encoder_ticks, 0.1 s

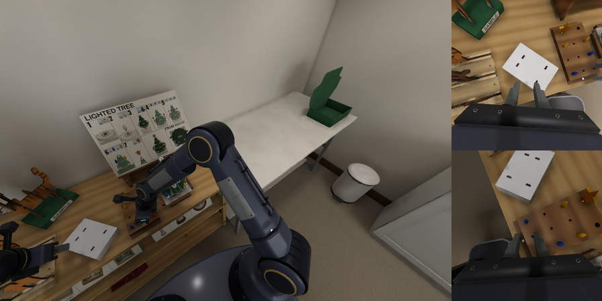R joints -33 60 6 92 -1 21 -47, 423 192 74, 5 48 -88, 99 -11 -1, 28. L joints 52 10 14 118 6 22 -57, 392 419 142, 44 -6 -90, -14 -99 0, 28. Torso joints 524. Base. Camera 46 -31 740, 64 -29 -71, -41 -91 0
1676,2728,2122,3092,2038,2292,1510,28,2641,2156,2205,3396,2119,2301,1401,28,524,0,0,2048

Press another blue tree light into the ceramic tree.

1645,2766,2112,3045,2043,2295,1535,28,2641,2157,2205,3397,2120,2301,1400,29,525,0,0,2048
